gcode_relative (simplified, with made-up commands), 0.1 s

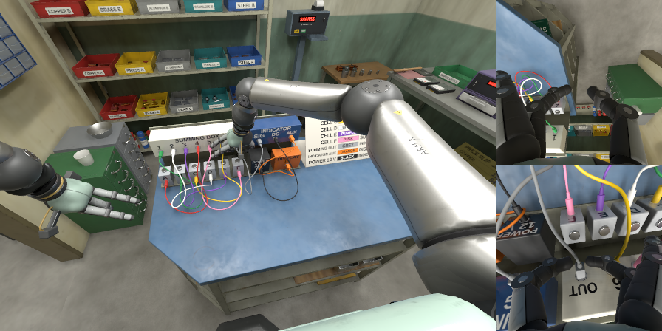R 721 -77 983, 34 10 -94, 1 99 11, 17, tips 0 -18 129, 23 96 135, 0 17 131, -23 97 134. L 491 343 1035, 21 -5 -98, 17 98 -1, 24, tips 0 22 144, 23 -101 131, 0 -20 147, -23 -102 129. Base. Camera 135 -13 1517, 68 -13 -72, -19 -98 0

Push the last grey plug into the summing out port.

T1 G91 G1 X0.1 Y-0.3 Z-0.1 A0.0 B0.0 C0.0 S17.4
T2 G91 G1 X0.1 Y-0.3 Z0.1 A0.0 B0.0 C0.0 S24.5
